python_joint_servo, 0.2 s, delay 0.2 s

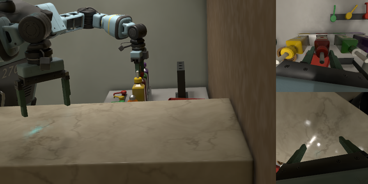R joints 123 54 -88 75 -86 103 -128, 551 -420 359, 0 1 -100, -50 -86 0, 110. L joints 48 92 -38 104 89 -79 -161, 373 544 185, 0 0 -100, -10 99 0, 47. Torso joints 452. Base. Camera 1243 -1279 705, -42 86 -29, 91 42 -7
right.servo_j([2.151, 0.943, -1.540, 1.311, -1.494, 1.798, -2.235])
right.gripper.move(0.110)
left.servo_j([0.840, 1.605, -0.665, 1.823, 1.550, -1.378, -2.803])
left.gripper.move(0.047)
torso.move(0.452)
base.move(0.000, 0.000, 0.000)

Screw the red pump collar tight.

left.servo_j([0.831, 1.605, -0.655, 1.822, 1.552, -1.379, -2.208])
